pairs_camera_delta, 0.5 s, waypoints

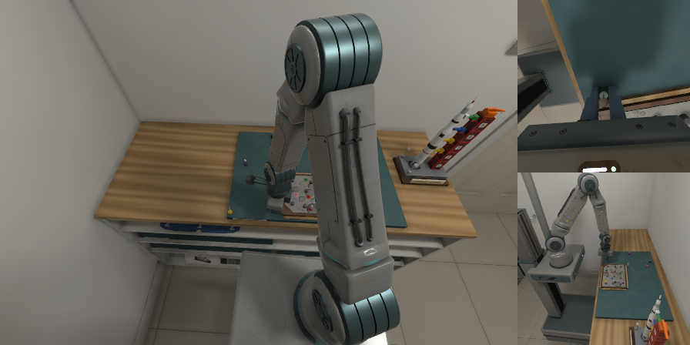R 56 124 795, -1 58 81, 18 -80 57, 14. Base. Camera 755, 0 -57 -82

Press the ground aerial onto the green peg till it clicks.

position x=+35 y=-50 z=-12 rotation rx=+0.1 ry=+7.0 rz=+9.8 grip=-14
